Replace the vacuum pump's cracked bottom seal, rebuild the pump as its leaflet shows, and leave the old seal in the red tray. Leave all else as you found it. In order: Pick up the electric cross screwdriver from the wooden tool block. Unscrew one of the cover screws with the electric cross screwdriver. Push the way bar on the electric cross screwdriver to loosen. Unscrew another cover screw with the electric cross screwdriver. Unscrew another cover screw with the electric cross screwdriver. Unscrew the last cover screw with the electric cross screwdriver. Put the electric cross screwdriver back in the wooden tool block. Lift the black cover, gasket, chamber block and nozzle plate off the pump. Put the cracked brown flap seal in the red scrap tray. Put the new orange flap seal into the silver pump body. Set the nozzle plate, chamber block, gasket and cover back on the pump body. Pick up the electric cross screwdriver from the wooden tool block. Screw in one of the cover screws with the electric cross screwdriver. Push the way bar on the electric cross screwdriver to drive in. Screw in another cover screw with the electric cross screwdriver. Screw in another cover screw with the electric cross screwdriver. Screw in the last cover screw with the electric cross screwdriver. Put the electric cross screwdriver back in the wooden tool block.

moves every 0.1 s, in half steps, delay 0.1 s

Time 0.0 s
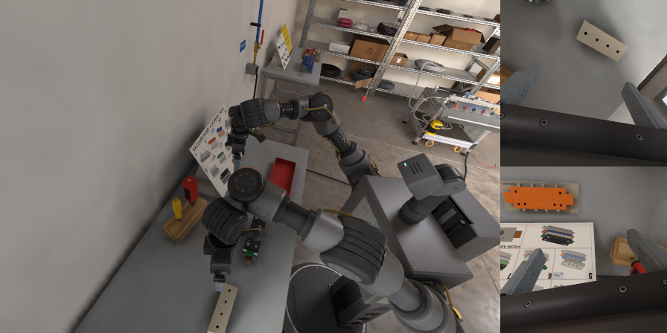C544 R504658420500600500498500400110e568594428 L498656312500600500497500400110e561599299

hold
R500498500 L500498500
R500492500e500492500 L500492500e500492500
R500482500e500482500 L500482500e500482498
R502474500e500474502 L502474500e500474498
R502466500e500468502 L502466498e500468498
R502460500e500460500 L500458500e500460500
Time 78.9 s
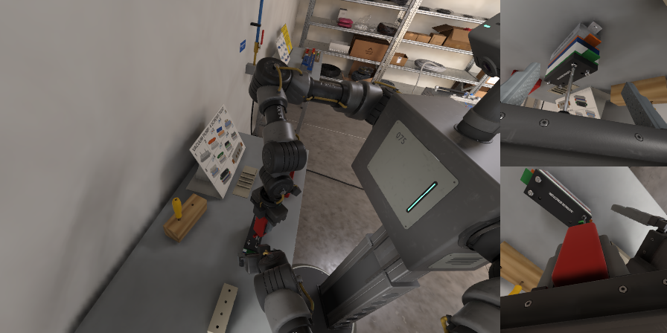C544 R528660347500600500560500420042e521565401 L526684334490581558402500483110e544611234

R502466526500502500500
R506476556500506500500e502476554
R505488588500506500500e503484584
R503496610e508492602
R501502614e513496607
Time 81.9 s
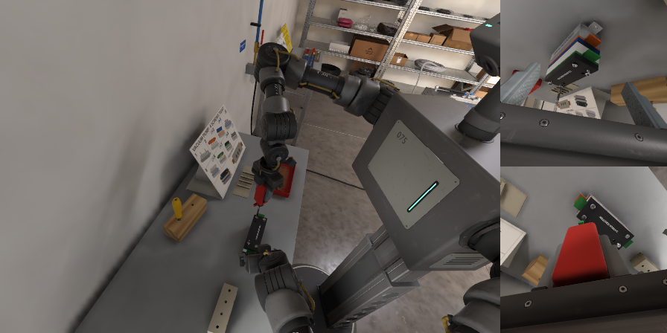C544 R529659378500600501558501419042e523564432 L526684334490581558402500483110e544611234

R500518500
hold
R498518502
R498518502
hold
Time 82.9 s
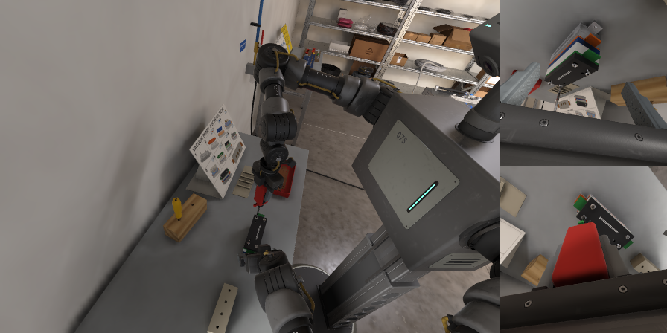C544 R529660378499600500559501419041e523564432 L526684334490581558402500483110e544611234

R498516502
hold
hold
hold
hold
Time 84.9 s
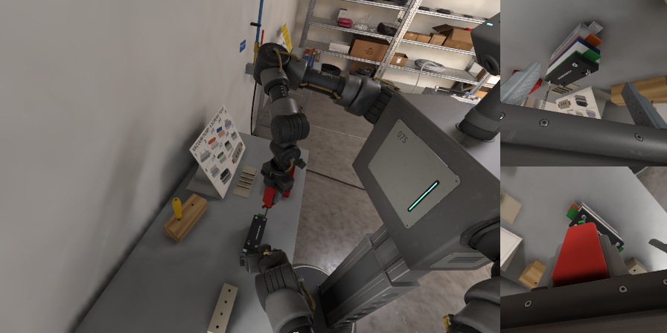C544 R537658376499600500559501419042e522563428 L527683334490581558402500483110e544611235

hold
hold
R498518500
hold
R498518500
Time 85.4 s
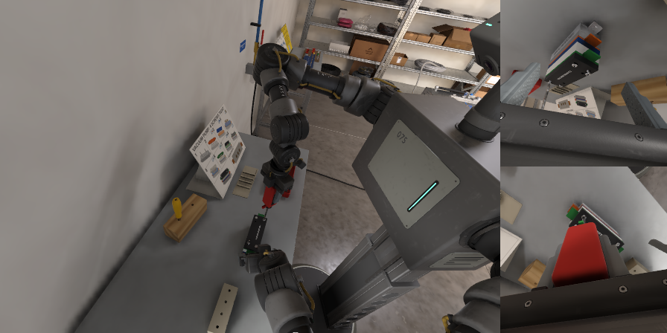C544 R537658376499600500559500419042e523563428 L526684334490581558402500483110e544611235

hold
R498520502
hold
hold
hold
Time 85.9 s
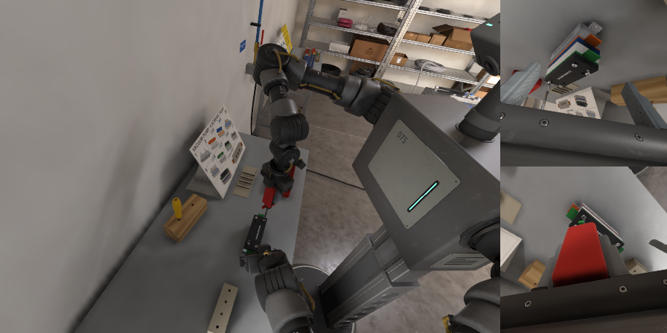C544 R537659376499600500559500419042e522564428 L526684334490581558402500483110e544611235

hold
R498518500
hold
R498518500
hold
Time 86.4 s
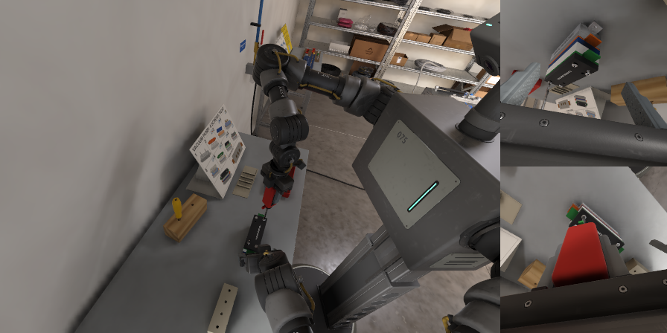C544 R537659376499600500559501419042e522564428 L526684334490581558402500483110e544611235

R498518500
hold
R498518502
hold
R498518500
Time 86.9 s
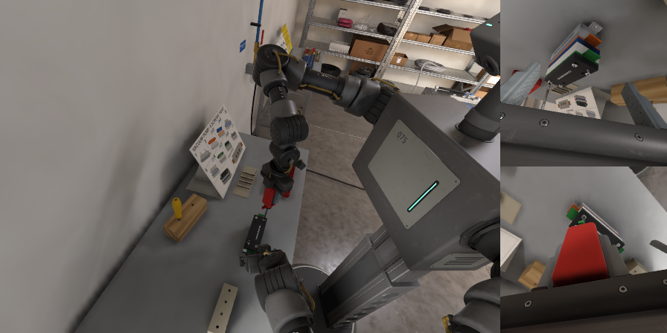C544 R537659376499600500559501419042e522564428 L526684334490581558402500483110e544611234

R498518500
hold
hold
hold
R498516502498506498500
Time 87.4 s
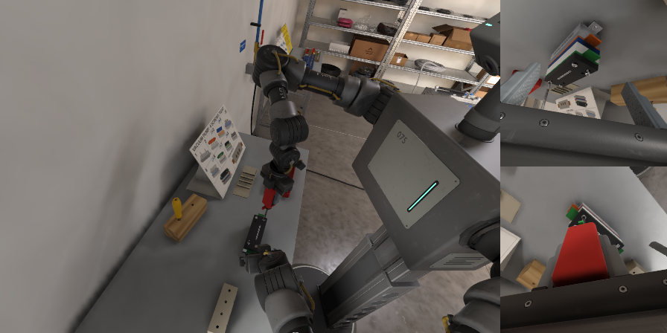C544 R537660375499600501561501420041e522564427 L526684334490581558402500483110e544611234

hold
hold
hold
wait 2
R500508502498502498500
R500500502
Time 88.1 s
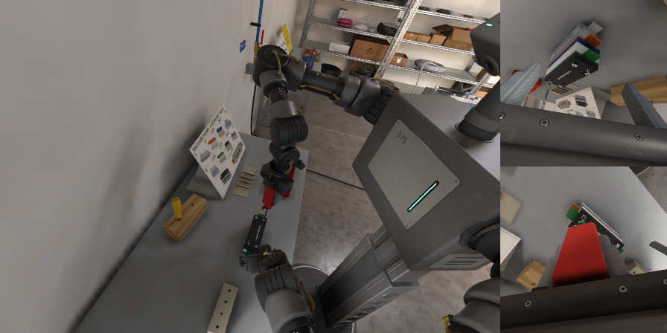C544 R537660376499600500560501420042e522565428 L526684334490581558402500483110e544611234

R500486502500498498500
R498474496500496500500
R486468477500502500500
R474476452500506500500
R456486425500506500500
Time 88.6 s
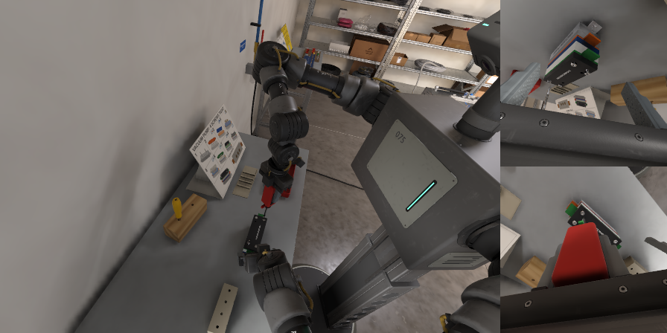C544 R535656373500600500560500420042e523562428 L526684334490581558402500483110e544611234

R442496406e491494414
R440504402
R447506414
R465504441
R481504467
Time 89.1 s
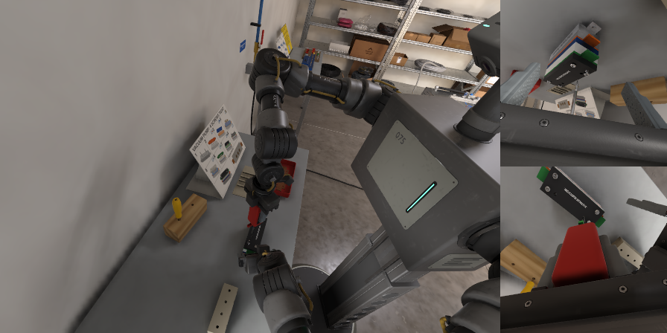C544 R522656352500600500559500419042e521562409 L526684334490581558402500483110e544611234

R493506489
R498510498
R500518500
R500522500
R500518500
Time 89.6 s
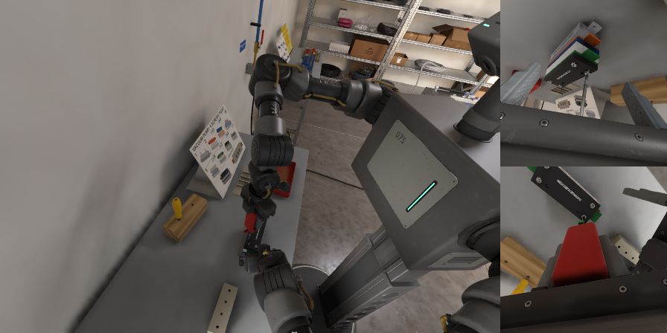C544 R520658349500600500559500419042e521564405 L526684334490581558402500483110e544611234

hold
hold
hold
R498518502
hold
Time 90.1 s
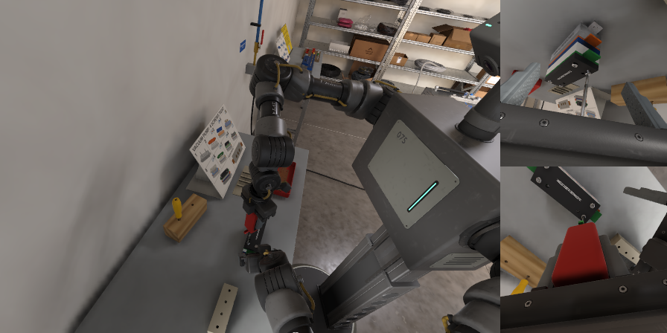C544 R520658349500600500559500419042e521564404 L526684334490581558402500483110e544611235

hold
R500518500
hold
R498518502
hold
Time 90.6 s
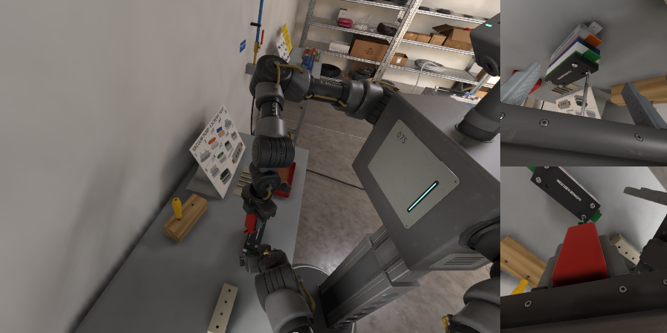C544 R521659349499600500559501419042e520564404 L526684334490581558402500483110e544611234

R500518502
hold
R498518502
hold
R498518500
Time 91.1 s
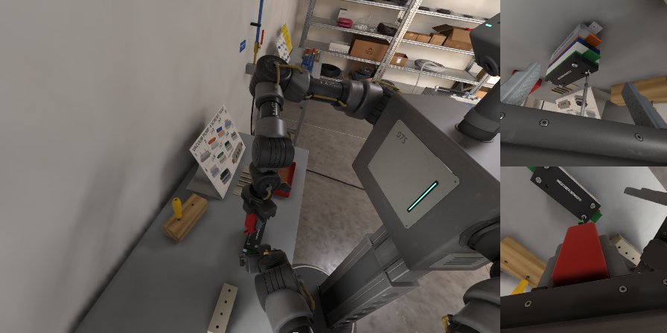C544 R521659349500600500559500419042e520565404 L526684334490581558402500483110e544611234

hold
R500518502
R500518502
hold
hold
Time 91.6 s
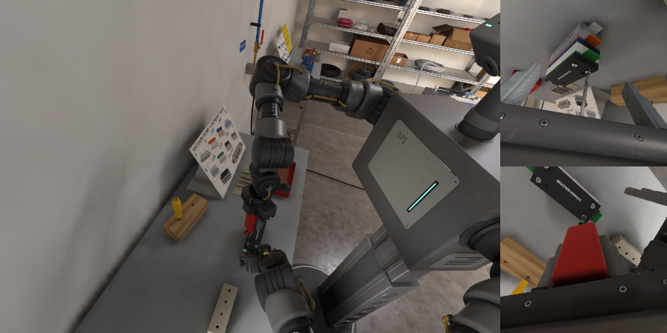C544 R521659349499600500559501419042e520565404 L526684334490581558402500483110e544611234

R498518502
hold
hold
R500518500
hold
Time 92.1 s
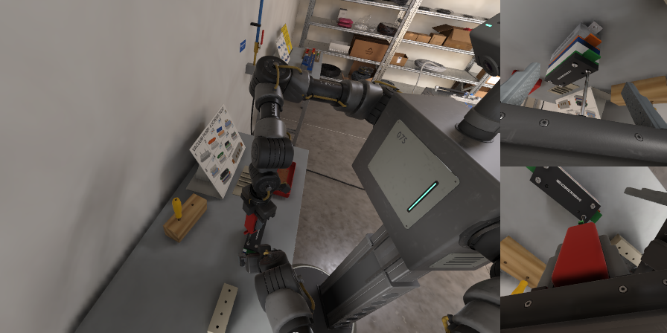C544 R521660349500600500559500419041e520565404 L526684334490581558402500483110e544611234

hold
hold
hold
R498516502
hold
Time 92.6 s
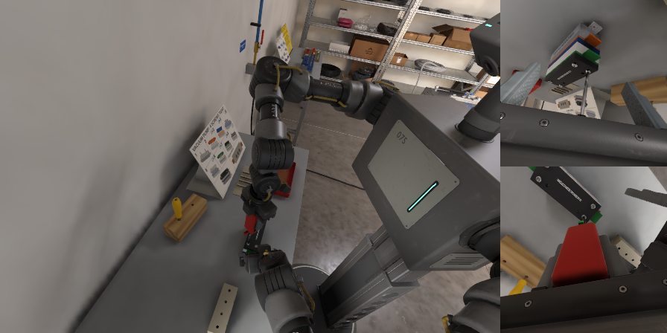C544 R521660349499600501560501420042e520565404 L526684334490581558402500483110e544611234

hold
hold
R498508502
R500498502498502498500
R500486502498498500500
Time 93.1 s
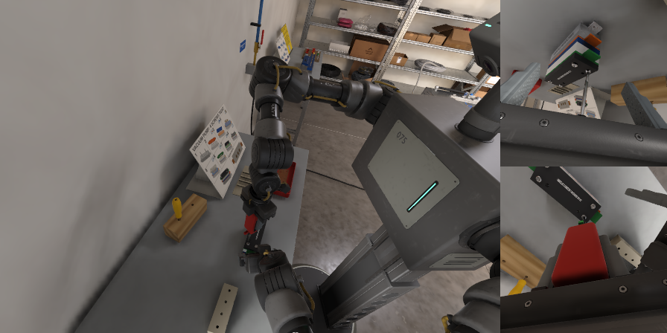C544 R521660349499600500560501420042e520565404 L526684334490581558402500483110e544611234

R498470502
R491450507500512500500
R483444515500526500500e507460515
R462458529500534500500e505472532
R441478543500538500500e503486538
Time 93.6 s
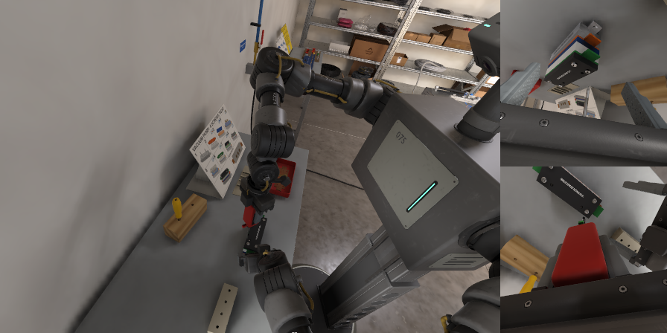C544 R518651351500600500552500414042e521560407 L526684334490581558402500483110e544611234

R428496552500538498500e501502540
R424500554500538500500e501504536
R426500554500538500500e501506532
R428498554500538502500e500508526
R428500554500538502500e502506524
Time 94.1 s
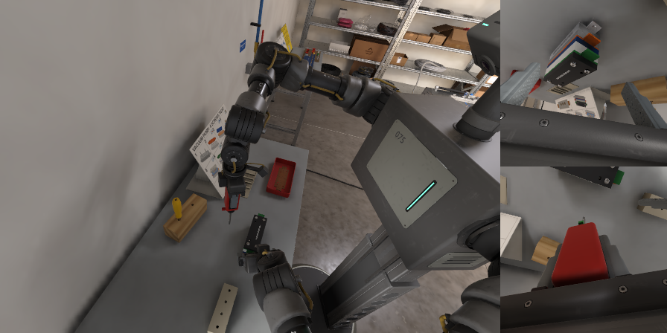C544 R500650364501600500521499402042e521559416 L526684334490581558402500483110e544611234

R426498554500538502500
R424498554500538500500
R424500556500538500500
R424500554500538500500
R426498554500538502500
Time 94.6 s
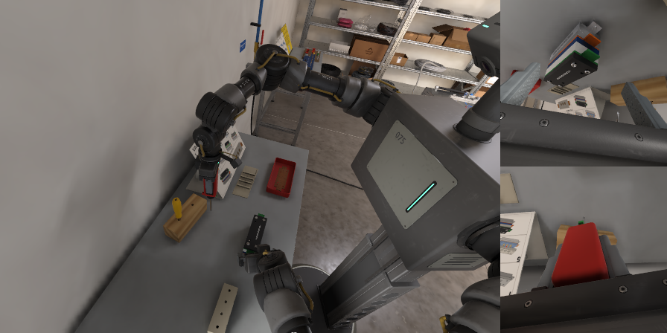C544 R481650377501600499488499401042e521562420 L526684334490581558402500483110e544611234

R426498552502538502500
R428502552502536502500
R437514543500532502500
R451528534500526502500
R472536520500516500500
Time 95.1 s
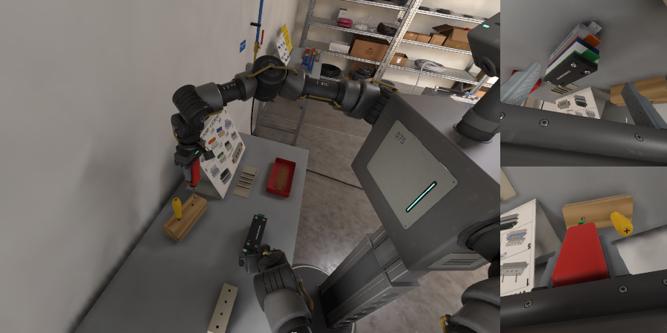C544 R464652390500600499459499409042e520568413 L526684334490581558402500483110e544611234

R487534509
R496520502
hold
hold
hold
hold
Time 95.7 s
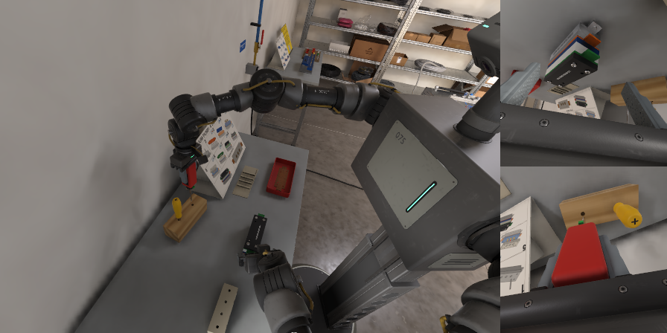C544 R461658392500600499455499411042e520575407 L526684334490581558402500483110e544611234

R504512500
R506526500502500500500
R506532500
R502528500
R502528500
